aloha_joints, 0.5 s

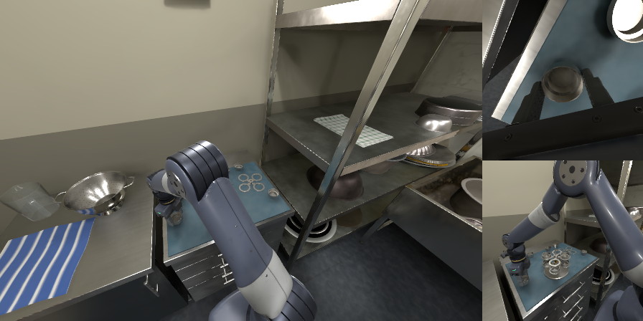R joints -27 45 76 0 59 157, 511 233 38, -1 -1 -100, 77 -64 0, 54. Torso joints 502. Base. Camera 21 122 671, 73 -30 -61, -38 -93 0
[-0.476, 0.791, 1.332, 0.000, 1.028, 2.744, 0.49, 0.502, 0.000, 0.000, 0.000]

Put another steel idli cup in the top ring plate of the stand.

[-0.474, 0.750, 1.326, -0.002, 1.075, 2.716, 0.40, 0.502, 0.000, 0.000, 0.000]
